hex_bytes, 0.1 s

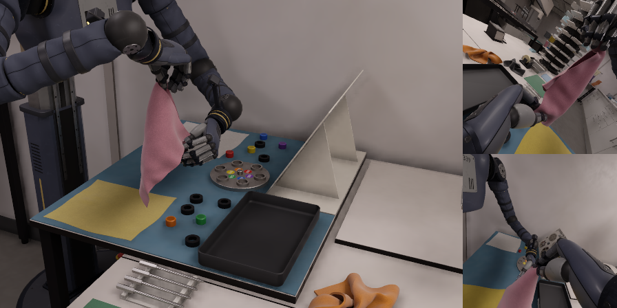R -136 320 1064, -6 90 43, 60 -31 74, 0, tips 12 44 125, 22 52 126, 4 52 126, -13 47 122, -28 49 109. L -121 507 1131, -85 30 -43, -46 -3 89, 0, tips 16 -41 126, 22 -52 126, 4 -50 127, -13 -47 121, -27 -49 110. Base. Camera 670, 1 41 91, 100 -2 0

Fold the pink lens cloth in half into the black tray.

7D87E57EF7BF7EB8AFFFF8008008008008008008008008008008008008008008008167F17CB8497A57E8FFF800800800800800800800800800800800800800800800800800800
